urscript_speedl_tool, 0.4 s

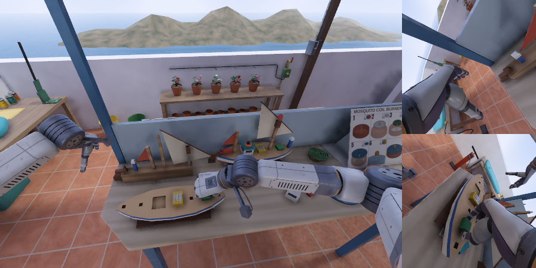R 15 550 337, -4 94 35, -99 0 -13, 19, tips 14 21 125, 15 66 126, 7 44 67, -9 40 59, -21 38 57. L -423 445 430, -32 95 -6, 15 -1 -99, 96, tips 15 12 123, 21 -106 124, 4 -106 125, -13 -107 122, -28 -104 102. Base. Camera 641, 0 61 79, 100 0 0

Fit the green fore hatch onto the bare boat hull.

speedl(in_tool([-0.011, -0.005, -0.066, 0.00, 0.00, 0.00]), a=5) # right
rq_move(107) # right
set_thumb([0.001, -0.050, -0.002]) # right
set_index([0.001, 0.069, -0.005]) # right
set_middle([0.000, 0.000, 0.014]) # right
set_ring([0.000, 0.000, 0.013]) # right
set_little([-0.001, -0.002, 0.004]) # right
speedl(in_tool([0.000, 0.000, 0.000, 0.00, 0.00, 0.00]), a=5) # left
rq_move(0) # left
set_thumb([0.000, 0.000, 0.000]) # left
set_index([0.000, 0.000, 0.000]) # left
set_middle([0.000, 0.000, 0.000]) # left
set_ring([0.000, 0.000, 0.000]) # left
set_little([0.000, 0.000, 0.000]) # left
set_base([0.000, 0.000, 0.000])
